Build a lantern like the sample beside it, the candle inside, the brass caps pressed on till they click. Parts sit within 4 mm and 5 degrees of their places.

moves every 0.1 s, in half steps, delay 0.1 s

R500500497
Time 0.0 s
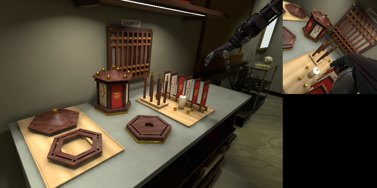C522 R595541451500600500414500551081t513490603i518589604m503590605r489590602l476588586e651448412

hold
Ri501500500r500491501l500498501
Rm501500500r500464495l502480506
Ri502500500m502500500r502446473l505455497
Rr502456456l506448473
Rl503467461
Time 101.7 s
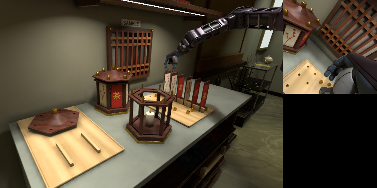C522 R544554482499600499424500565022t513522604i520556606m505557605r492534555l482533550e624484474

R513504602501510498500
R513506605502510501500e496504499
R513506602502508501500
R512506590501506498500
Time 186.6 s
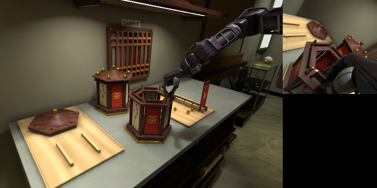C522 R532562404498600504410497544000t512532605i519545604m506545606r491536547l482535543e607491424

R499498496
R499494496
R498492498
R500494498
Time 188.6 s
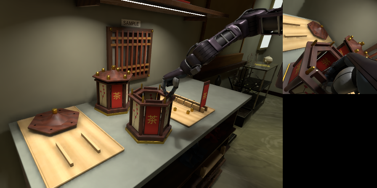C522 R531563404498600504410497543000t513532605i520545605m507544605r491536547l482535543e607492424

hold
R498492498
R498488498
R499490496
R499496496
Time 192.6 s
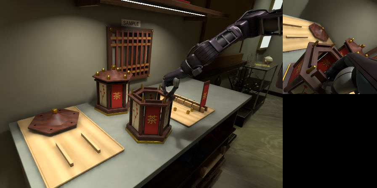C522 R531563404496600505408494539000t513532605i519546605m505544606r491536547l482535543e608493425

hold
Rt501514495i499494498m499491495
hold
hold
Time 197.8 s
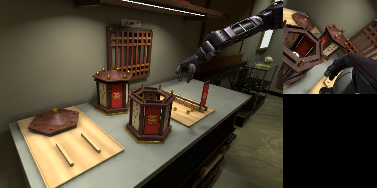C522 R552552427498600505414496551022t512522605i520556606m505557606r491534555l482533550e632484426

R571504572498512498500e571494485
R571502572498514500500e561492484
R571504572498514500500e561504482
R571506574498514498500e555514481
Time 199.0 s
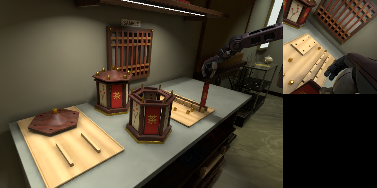C522 R595558469501600500430500572022t512522605i520556606m505557606r491534555l482533550e661486417

R500508500
hold
hold
R498514498t500502500i500498500m500497500
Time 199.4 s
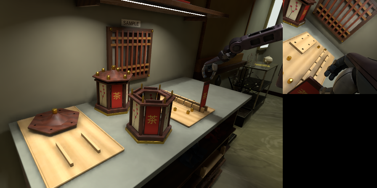C522 R595559470500600500431500572022t512522605i520556606m505557606r491534555l482533550e660487417

R498528498t501505499i500497499m500497499l500500499
R496534498t500505500i500495500m500495500l501500500
R498532498t500505500i500495500m500494500
R498520498i500496500m500495500
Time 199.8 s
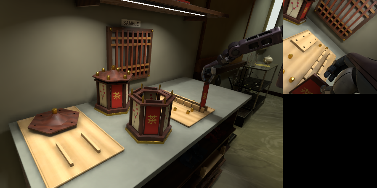C522 R595565470500600500431500572014t513526604i520553605m505553605r491534555l482533550e659489418

Rt500504500i500494500m500494500
Rt500505500i500495500m500494500
Ri500495500m500494500
Rt500505500i500494500m500495500
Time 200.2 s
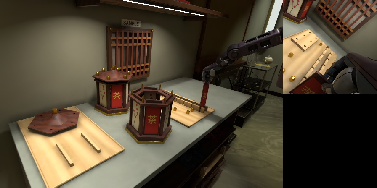C522 R595567470500600500431500572004t513530605i520547606m505546606r491534555l483533550e658491418

Rt500505498i499498499m500498498
Rt501510496i499496498m499496497r500500498l500500498
Rt502515494i498495497m499494496
R498496498t502513495r500500497
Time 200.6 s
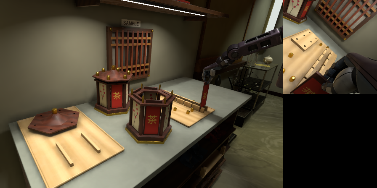C522 R595567470500600500431500572001t513532604i520545605m505545605r491534554l482533549e658491418

R499486496t501513495i498493497m500493496l501500498
R499472496r500500498
R498462498r500500498l500500498
R499460496
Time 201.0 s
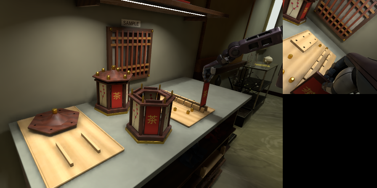C522 R595563470500600500431500572000t513532604i519545605m506545605r492534552l483533547e659489418

R491462491500494500500i499494498m499494497r500500498l500500498e507482495
R482468484500488500500e502484498
R469468474500480500500r500500498l500501498e496484501
R458464462502472500500
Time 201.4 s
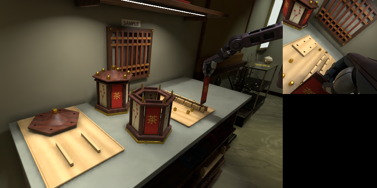C522 R593556468500600500427500568000t513532604i520545605m506545605r492534550l482533545e660486417

R449462457502466500500
R447460455502464500500r500501499l500501499
R445460455502464500500
R445462455502464500500
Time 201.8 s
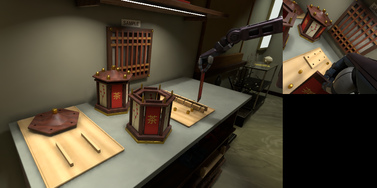C522 R582548459500600502412499548000t513532604i520545605m506545605r492534548l482534544e659483418

R445462455502464502500
R447464455500464502500r500501499
R446464453500462500500e470484510
R446462453502464500500
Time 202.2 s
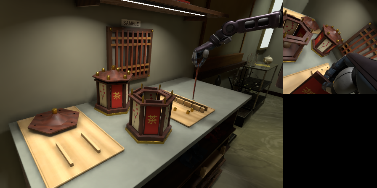C522 R571540450499600503403498523000t513532604i520545605m506545605r492535548l482535543e654481420

R445462455502464502500
R447464455502464502500
R447464455500464502500
R447464455500464502500
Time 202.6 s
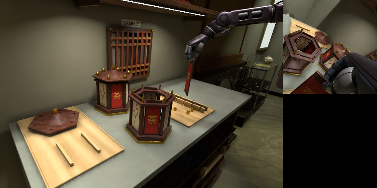C522 R559532441497600504400497496000t513532604i520545605m506545605r492536547l482535543e647478422

R447464455502464502500e457490509
R446464453502462502500e451488508
R445464455500464502500
R445466455500464502500
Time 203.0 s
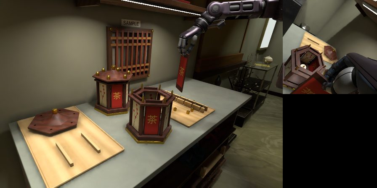C522 R548525432495600503405496469000t513532604i520545605m506545605r492536547l482535543e637477424

R449474455502466502500
R453482458502470502500
R460492465500476502500
R471504474500484502500
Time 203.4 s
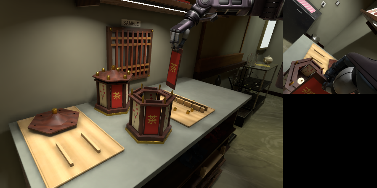C522 R537520424493600502415495447000t513532604i520545605m506545605r492536547l482535543e625477425

R486514486500492502500e484502500
R497518494e498500500
R501512496502500500500e502502500
Re498506502
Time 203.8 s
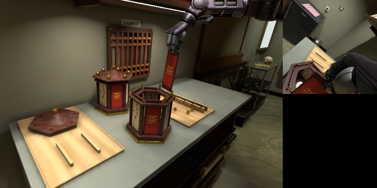C522 R534523421492600501418494442000t513532604i520545605m506545605r492536547l482535543e620477425

hold
hold
R495500495
R491502493498502498500
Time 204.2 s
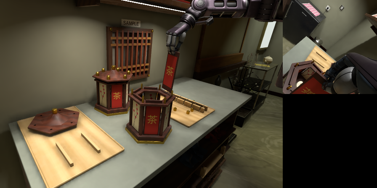C522 R534523421492600502418494443000t513532604i520545605m506545605r492536547l482535543e620478425

R489502491
R489502491498502498500
hold
R497500496
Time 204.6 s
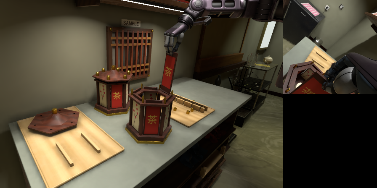C522 R532524420493600501418495444000t513532604i520545605m506545605r492536547l482535543e618478425

hold
hold
hold
R501500496
hold
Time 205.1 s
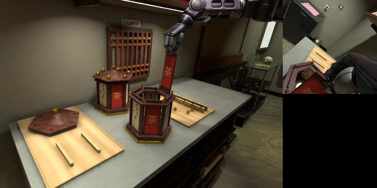C522 R532524420493600500417495444000t513532604i520545605m506545605r492536547l482535543e618478425

R501502496
R500504498
R500508498
R501506496
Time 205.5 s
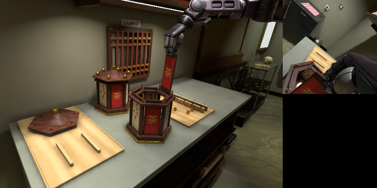C522 R532525420493600500417495444000t513532604i520545605m506545605r492536547l482535543e618479425

R501502492
R501500494498500498500
R498500500496500498500
R493502505494500497500
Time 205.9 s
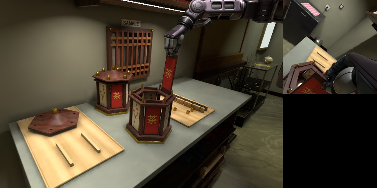C522 R533526420494600499417495444000t513532604i520545605m506545605r492536547l482535543e618479425

R491502505495500495500
R493502505497500496500
R496502503496500498500
hold
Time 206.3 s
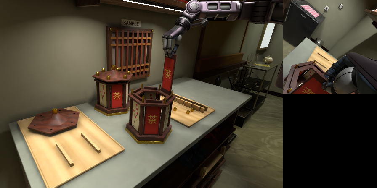C522 R532526422497600496417495444000t513532604i520545605m506545605r492536547l482535543e615480425

hold
R501502496
R498514498
R498530498
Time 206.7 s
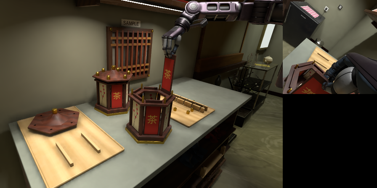C522 R531527422497600495417494444000t513532604i520545605m506545605r492536547l482535543e615481425

R498554498e496524501
R498574498e500532500
R498582498e494540501
R500586498502500500500
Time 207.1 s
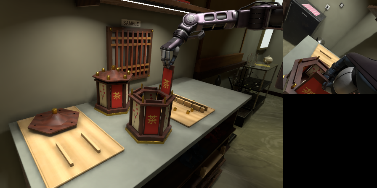C522 R531540422497600495417494444000t513532604i520545605m506545605r492536547l482535543e614486426

R500586498
R499580496
R499562496
R500538498
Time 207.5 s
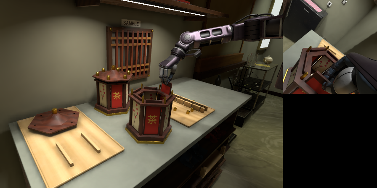C522 R531558422497600495417495444000t513532604i520545605m506545605r492536547l482535543e612497425

R500518498
hold
hold
hold
hold
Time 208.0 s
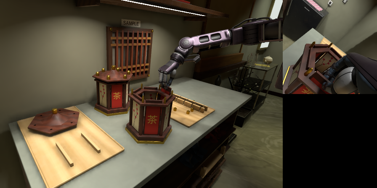C522 R531561422497600496417495444000t513532604i520545605m506545605r492536547l482535543e612500425

Ri499493497m499494498
hold
R499500496498500500500
R499502496
R498504498
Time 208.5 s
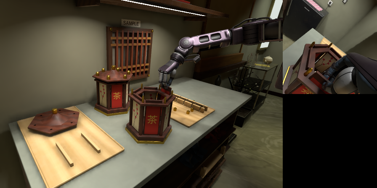C522 R531561422497600495417494444000t513532604i520545605m505545606r492536547l482535543e612500425

R500504498
R501506496
R501508496
R498510498
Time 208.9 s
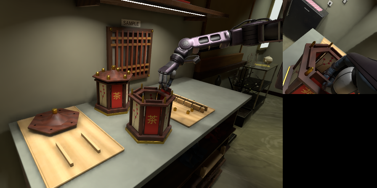C522 R531562422497600495417494444000t513532604i520545605m505545606r492536547l482535543e612501424

R501498496
R501496496
hold
hold
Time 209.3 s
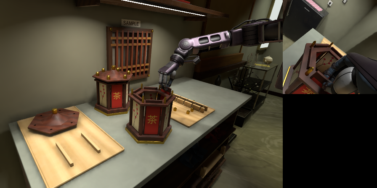C522 R531563422497600495417494444000t512532604i520545605m505545606r492536547l482535543e612501424

hold
hold
R498494498
R498490498
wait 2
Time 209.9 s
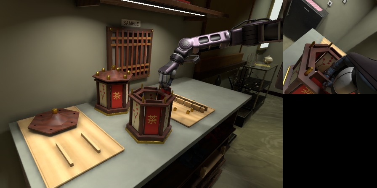C522 R531562422497600494417494444000t512532604i520545605m505545606r492536547l482535543e612501424

hold
R501498496502500502500
R501498494503502504500
R501500494
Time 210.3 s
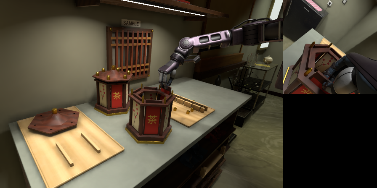C522 R531561422496600495417494444000t512532604i520545605m505545606r492536547l482535543e612501424

R501502496t503513496
R498504498
R499506496
R499508496
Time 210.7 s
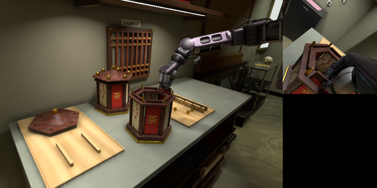C522 R531562422495600496417493445000t513532604i520545605m505545606r492536547l482535543e613501425

R501510496
R500510498
R500508498
R499508496
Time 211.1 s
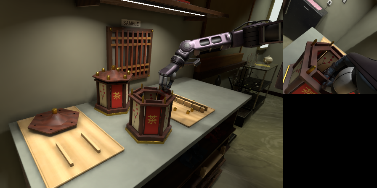C522 R531564422495600496417493445000t513532604i520545605m505545606r492536547l482535543e613503424

R499508496
R499506496
hold
R500498498t502512495m499493496
hold
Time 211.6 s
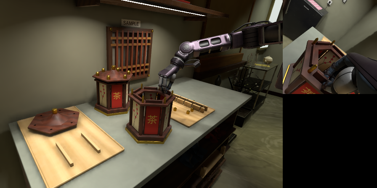C522 R531566422495600496417493445000t513532604i520545605m505545606r492536547l482535543e612504424

hold
hold
hold
hold
Rt501508497i499496498m500496498
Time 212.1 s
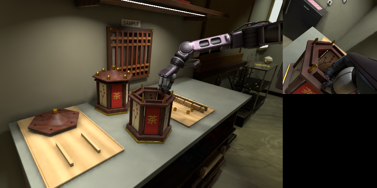C522 R531566422495600496417493445000t513532604i520545605m504545606r492536547l482535543e613504424

Rt500502500i500499500m500499500
Rt500499500i500502500m500502500
Rt500497500i500504500m500504500
Rt500495500i500506500m500507500r500500501l500500501
Rt500494500i500506500m500506500
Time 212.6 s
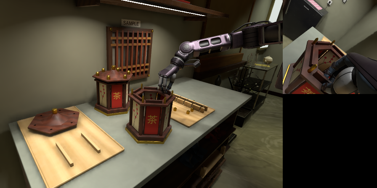C522 R531566422495600496417493445005t513530604i520547605m504547606r492536547l482535543e613504424

Rt500497500r500498505l501498504
Rm501501499r500499503l500499503
R499496496
R499484496r500500502l500500501
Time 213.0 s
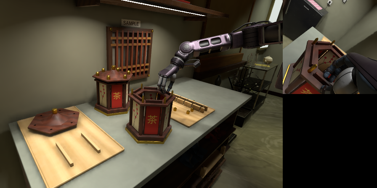C522 R531566422495600496417493445015t513525604i521553605m505553606r492534551l482533546e613504424

R500470498l500500501
R502462498500502500500l500500501
R506462501500504500500t500492500i499508500m500509500r500500502l500500501
R518470504500508500500t500489500i499511500m500511500r500500503l501499503
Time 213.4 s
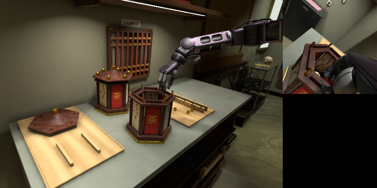C522 R531560422495600496417493445015t513526604i521553605m505552605r492534553l481534548e614501425

R533476512500514500500
R552480519500522498500t500495500l500500501
R567480527500528498500i500501500e574468504
R577480530502532500500
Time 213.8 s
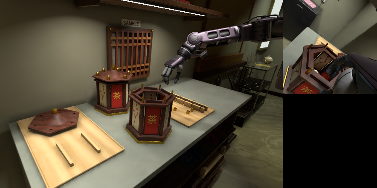C522 R538555425495600497411494454036t513515604i520564605m505563605r492534556l482533550e623496426

R582480533502534500500l501500500
R582482533500534498500
R582482535500536498500
R582484535500536498500
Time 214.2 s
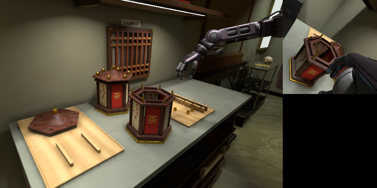C522 R556551432494600499403494477036t512515604i520564605m505563605r492534556l482533550e641491424

R582484533500534498500
R582482533500534498500e573482467
R582482535500536498500e569484465
R582482535500536498500e565490462
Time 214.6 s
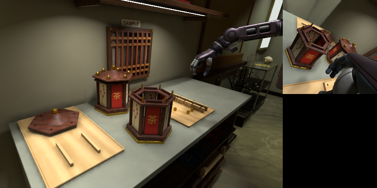C522 R574548440495600500400495503036t512515604i520564605m505563605r492534556l483533550e658488418

R582484535498534498500
R580482533500534498500
R575484530500532498500
R565486527500528498500
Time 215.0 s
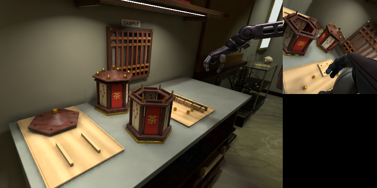C522 R592544448496600501404496529036t512515604i520564605m505563605r492534556l483533550e672487409

R550490523500522498500
R532492514500516498500
R517496508
R506498503500504500500
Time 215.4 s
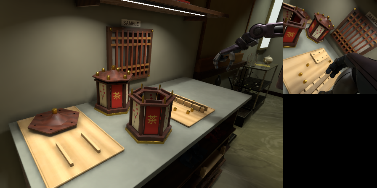C522 R603542453497600502411497545036t512515604i520564605m505563605r492534556l483533550e678488404

hold
hold
hold
B500502506
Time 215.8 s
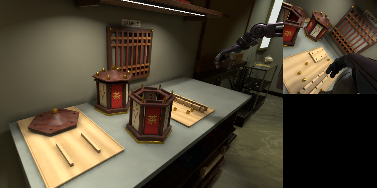C522 R604542453497600502412497547036t512515604i520564605m505563605r492534556l483533550e679488403

B501506521
B502510539
B503514553
R492500499 B504517561
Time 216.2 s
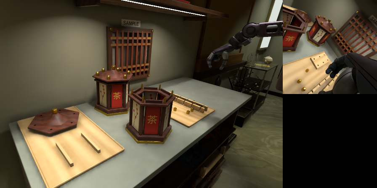C522 R591542452497600501408496539036t512515604i520564605m505563605r492534556l483533550e671488407

B504518563
B503516559
B502513548
B501509533
